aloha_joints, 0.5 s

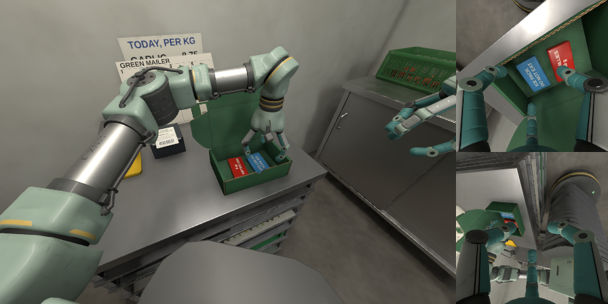R joints 133 57 -114 89 -76 106 -2, 463 -289 1089, 0 50 -87, -100 0 0, 60, tips 0 -38 147, 33 19 147, -33 19 147. L joints 100 8 -87 77 -121 118 152, 529 -13 948, 0 0 -100, -53 85 0, 91, tips 0 54 147, 46 -27 147, -47 -27 147. Torso joints 259. Base. Head 11 41. Camera 108 14 1302, 73 15 -66, 20 -98 0
[1.753, 0.141, -1.527, 1.341, -2.106, 2.058, 2.651, 0.64, 0.000, 0.054, 0.147, 0.046, -0.027, 0.147, -0.047, -0.027, 0.147, 2.315, 1.002, -1.995, 1.549, -1.328, 1.852, -0.043, 0.42, 0.000, -0.038, 0.147, 0.033, 0.019, 0.147, -0.033, 0.019, 0.147, 0.259, 0.000, 0.000, 0.000, 0.200, 0.722]

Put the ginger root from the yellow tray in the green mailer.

[1.768, 0.452, -1.438, 1.909, -2.055, 2.113, 2.797, 0.64, 0.000, 0.054, 0.147, 0.047, -0.028, 0.147, -0.047, -0.027, 0.147, 2.314, 1.002, -1.996, 1.548, -1.328, 1.852, -0.044, 0.42, 0.000, -0.038, 0.147, 0.032, 0.020, 0.147, -0.033, 0.020, 0.147, 0.259, 0.000, 0.000, 0.000, 0.199, 0.722]
